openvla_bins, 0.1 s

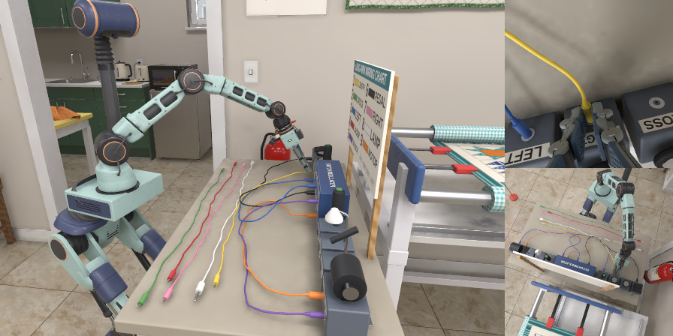R 232 0 1420, 50 83 24, 13 -35 93, 11. Base. Camera 548, 0 -94 -35

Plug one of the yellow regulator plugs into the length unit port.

127 128 128 128 128 128 0 128 128 128
